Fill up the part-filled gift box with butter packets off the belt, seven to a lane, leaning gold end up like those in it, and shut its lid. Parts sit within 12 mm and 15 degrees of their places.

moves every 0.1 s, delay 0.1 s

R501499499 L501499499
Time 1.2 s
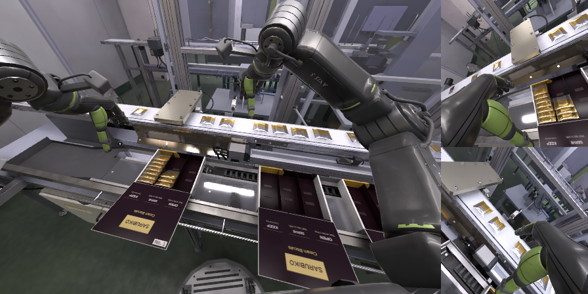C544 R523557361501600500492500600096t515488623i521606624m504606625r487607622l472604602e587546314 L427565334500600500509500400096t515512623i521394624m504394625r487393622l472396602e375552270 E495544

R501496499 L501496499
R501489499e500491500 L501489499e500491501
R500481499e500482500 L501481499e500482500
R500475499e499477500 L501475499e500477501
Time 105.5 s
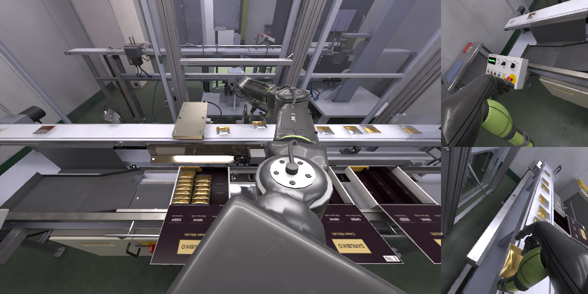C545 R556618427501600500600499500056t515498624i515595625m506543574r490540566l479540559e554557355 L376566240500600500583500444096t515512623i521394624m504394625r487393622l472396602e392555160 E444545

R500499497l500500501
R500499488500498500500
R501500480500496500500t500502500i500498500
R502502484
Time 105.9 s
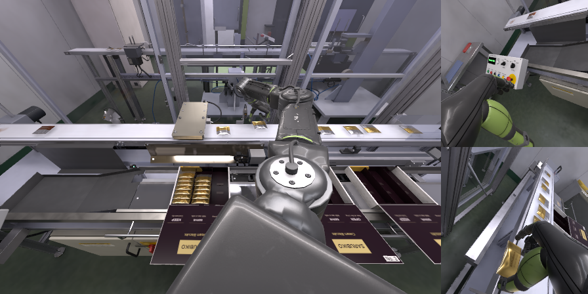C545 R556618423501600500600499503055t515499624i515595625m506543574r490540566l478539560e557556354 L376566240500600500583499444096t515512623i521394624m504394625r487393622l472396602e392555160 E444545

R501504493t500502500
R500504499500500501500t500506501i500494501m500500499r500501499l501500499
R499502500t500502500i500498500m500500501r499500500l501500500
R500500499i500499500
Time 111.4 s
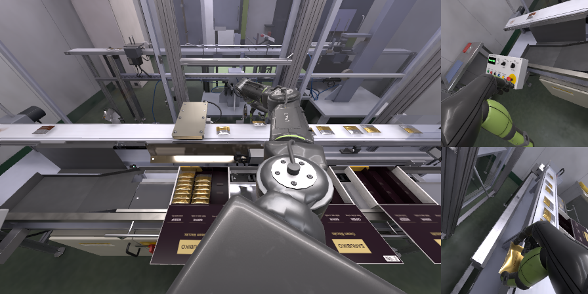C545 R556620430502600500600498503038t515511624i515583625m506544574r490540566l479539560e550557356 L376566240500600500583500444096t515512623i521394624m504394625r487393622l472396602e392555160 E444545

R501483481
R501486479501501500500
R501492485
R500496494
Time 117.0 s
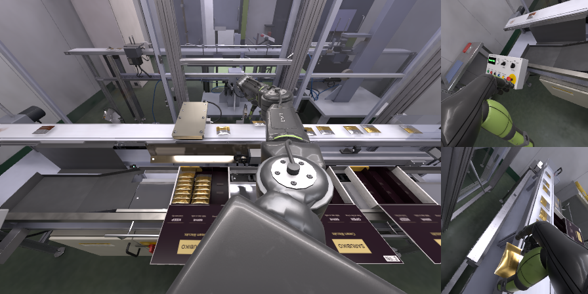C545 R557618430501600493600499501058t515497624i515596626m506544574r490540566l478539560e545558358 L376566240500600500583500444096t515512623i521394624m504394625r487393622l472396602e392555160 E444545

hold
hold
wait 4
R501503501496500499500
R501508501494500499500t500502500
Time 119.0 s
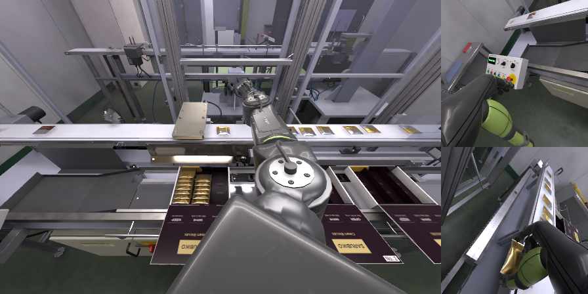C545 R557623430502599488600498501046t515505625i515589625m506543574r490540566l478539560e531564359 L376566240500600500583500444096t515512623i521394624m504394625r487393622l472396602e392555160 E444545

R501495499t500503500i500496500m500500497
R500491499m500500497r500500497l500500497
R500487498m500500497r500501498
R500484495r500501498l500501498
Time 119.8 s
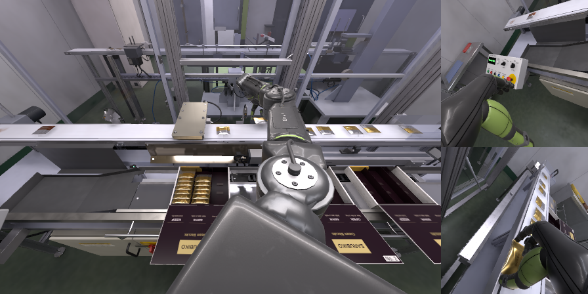C545 R557616426502599488600498501045t515505625i515588625m506544569r490541561l479540555e546557357 L376566240500600500583500444096t515512623i521394624m504394625r487393622l472396602e392555160 E444545

R500492483
R500497493
hold
hold
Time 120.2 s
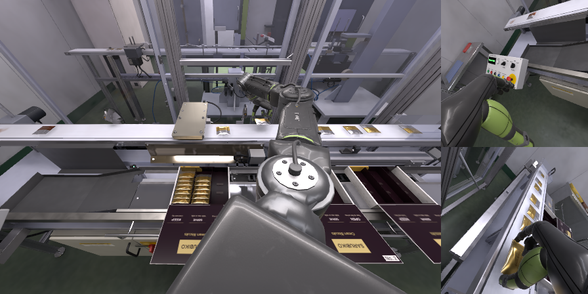C545 R557613420502599488600498501045t515505625i515588625m506544569r490541561l479540555e556555354 L375566240500600500583500444096t515512623i521394624m504394625r487393622l472396602e391555160 E444545

hold
hold
R500494487504496501500
R500490474507491501500
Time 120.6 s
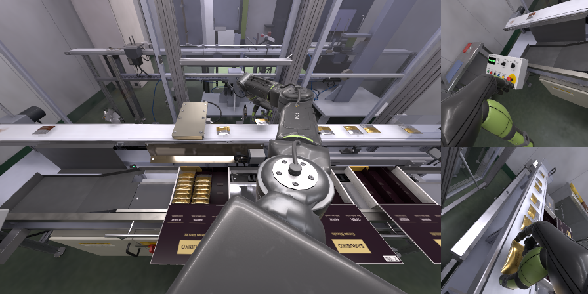C545 R557613420502599487600498501045t515505625i515588625m506544569r490541561l479540555e556555354 L376566240500600500583500444096t515512623i521394624m504394625r487393622l472396602e392555160 E444545

R500488465508488501500
R498487461508485502500e547494469
R496487460508483502500e544497466
R485488464504476502500e533499471
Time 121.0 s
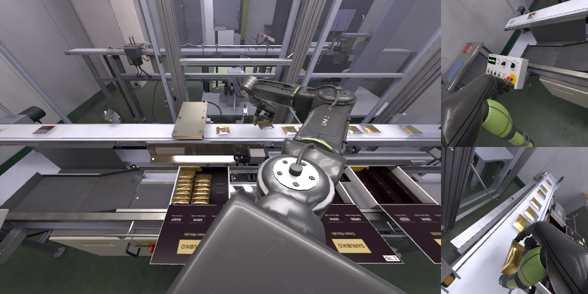C545 R556609407502600499598499518045t515505625i515588625m506544569r490541561l479540555e576552343 L375566240500600500583500444096t515512623i521394624m504394625r487393622l472396602e391555160 E444545

R472490470500468502500
R465492476497463502500
R462493480496461501500
R462493482496461501500
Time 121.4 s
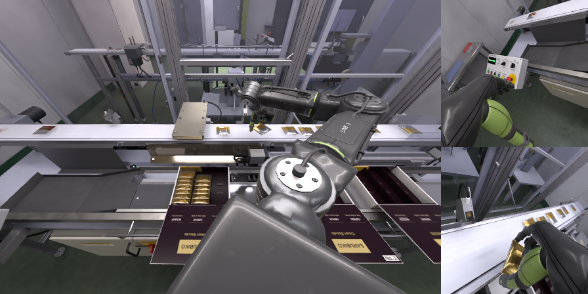C545 R546605394498600502581501558045t515505625i515588625m506544569r490541561l479540555e586551333 L376566240500600500583500444096t515512623i521394624m504394625r487393622l472396602e391555161 E444545

R462493481496462501500
R462493481496462501500
R462493481496462502500e502503497
R463498481495462503500e503506497
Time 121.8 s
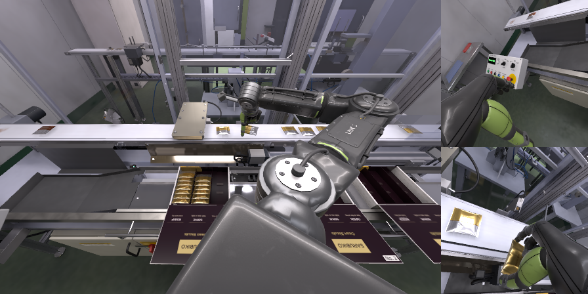C545 R527603386499600494529506596045t515505625i515588625m506544569r490541561l479540555e589550330 L376566240500600500583500444096t515512623i521394624m504394625r487393622l472396602e391555161 E444545

R464504480494463505500
R464510478494463508500
R465515477493464510500
R466518477492464511500
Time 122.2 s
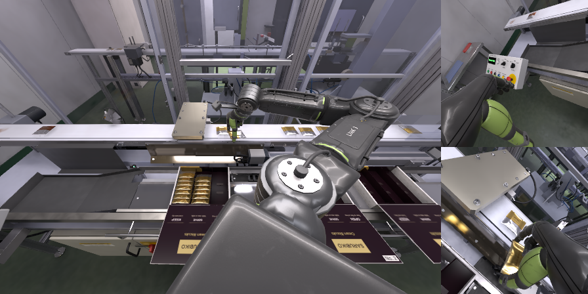C545 R513605378497599485480514597045t515505625i515588625m506544569r490541561l479540555e590551330 L376566240500600500583500444096t515512623i521394624m504394625r487393622l472396602e391555160 E444545

R465519477492464511500
R465519477492464511500e487505517
R465519477492464510500e480506521
R465519478492464511500e474505525
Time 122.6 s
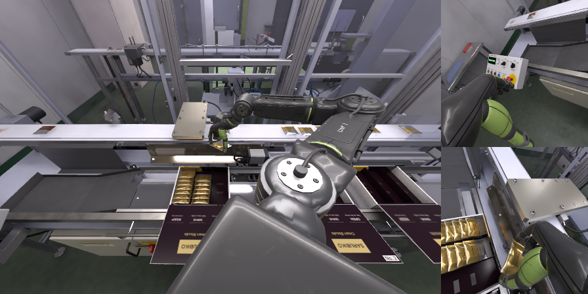C545 R498613367494596471430517570045t515505625i515588625m506544569r490541561l479540555e586552334 L376566240500600500583500444096t515512623i521394624m504394625r487393622l472396602e391555161 E444545

R465520477491465511500e467504529
R472527479487469511500
R482535482481475511500
R490537486480481511500
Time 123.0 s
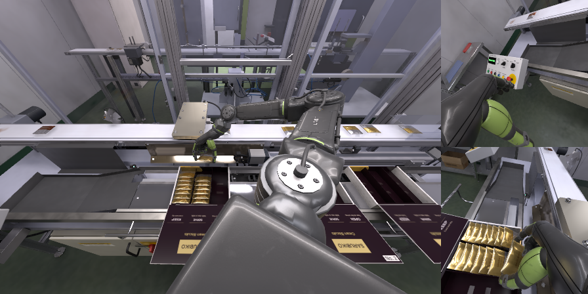C545 R483624356498587451402509519045t515505625i515588625m506544569r490541561l479540555e573554346 L376566240500600500583500444096t515512623i521394624m504394625r487393622l472396602e392555161 E444545

R496533490482487509500
R499522493487493506500
R500509496494498503500
hold
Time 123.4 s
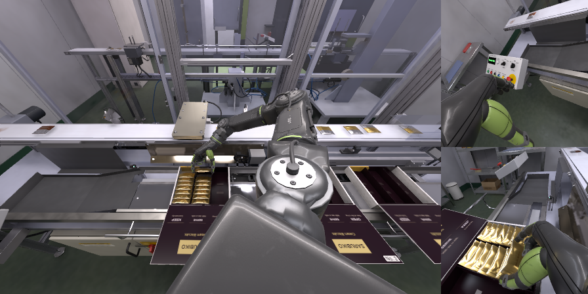C545 R481636352498573432400500502045t515505625i515588625m506544569r490541561l479540555e557558354 L376566240500600500583500444096t515512623i521394624m504394625r487393622l472396602e392555160 E444545

hold
hold
R501504499
R501509499
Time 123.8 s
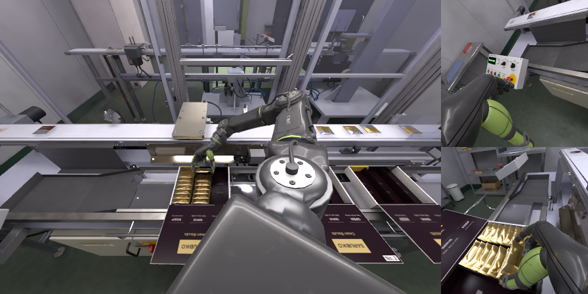C545 R481636352498573432400499502045t515505625i515588625m506544569r490541561l479540555e556559354 L376566240500600500583500444096t515512623i521394624m504394625r487393622l472396602e392555160 E444545

R501510499
R500509499
R500507499
R501504498t499503500
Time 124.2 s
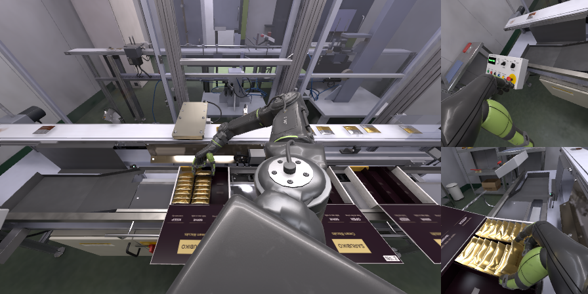C545 R482640352498573432400499502045t515505625i515588625m506544569r490541561l479540555e554560355 L376566240500600500583500444096t515512623i521394624m504394625r487393622l472396602e392555160 E444545

Rt500501500i500499500
R500499499t500499500i500501500
Rt500497500i500503500
Ri500503500
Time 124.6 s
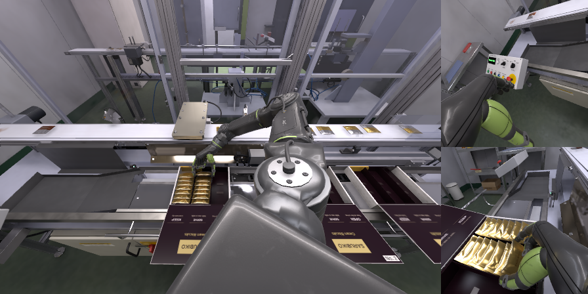C545 R482641352498573432400499502047t515504625i515589625m506544569r490541561l479540555e554561355 L376566240500600500583500444096t515512623i521394624m504394625r487393622l472396602e392555160 E444545

hold
R501498499i500503500m500500502r500500502l500500502
R501493499i500502500m500500504r500499503l500499503
R501486500502500500500t500499500m500500504
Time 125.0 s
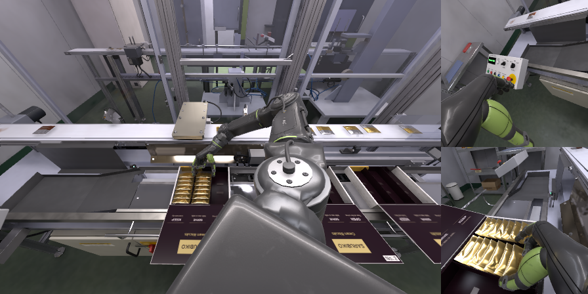C545 R482641352498573432400500502050t514502625i515592625m506543570r490541562l479540556e554561355 L376566240500600500583500444096t515512623i521394624m504394625r487393622l472396602e392555160 E444545

R500477505510502497500m500500503r500500502l500499502
R500471510517506494500m500500502r500500502
R500471513518508495500t501499500
R501477512515508496500l501500501
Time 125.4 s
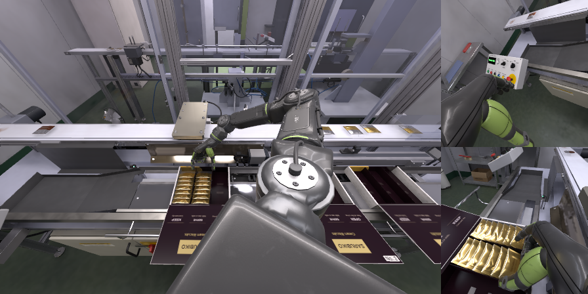C545 R482633355499582442400504506051t514502625i515593625m506543574r490541565l478539559e562556352 L376566240500600500583500444096t515512623i521394624m504394625r487393622l472396602e392555160 E444545

R500487508509505497500
hold
hold
hold
